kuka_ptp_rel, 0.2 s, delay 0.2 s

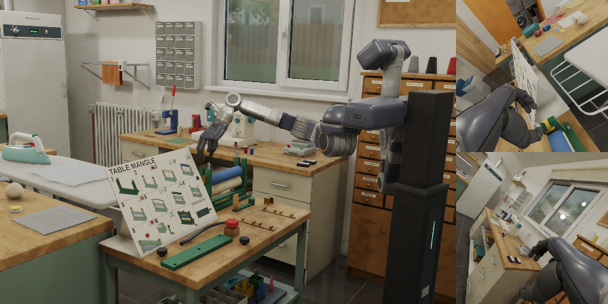R joints 47 34 -7 127 22 -88 -4, 461 -422 279, 55 -20 -81, 76 -28 59, 56, tips 15 11 125, 23 82 126, 7 82 125, -10 40 66, -22 39 60. L joints -24 90 71 65 -111 -85 64, 571 383 232, 13 2 -99, 24 -97 1, 35, tips 15 -22 124, 23 -72 125, 6 -72 125, -10 -42 64, -21 -39 59. Torso joints 553. Base. Camera -821 1450 644, 74 -63 -22, -64 -77 3

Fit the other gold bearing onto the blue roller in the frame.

R: PTP_REL {A1 0.14, A2 -0.03, A3 0.13, A4 -0.01, A5 0.23, A6 0.00, A7 -0.11}
L: PTP_REL {A1 -4.59, A2 -0.98, A3 -1.13, A4 6.40, A5 1.28, A6 2.61, A7 -0.41}
L: GRIP(37.8)
L: SET_thumb({thumb_x 0.6, thumb_y 2.2, thumb_z -0.1})
L: SET_index({index_x 0.0, index_y -2.8, index_z 0.1})
L: SET_middle({middle_x 1.0, middle_y -1.9, middle_z 0.0})
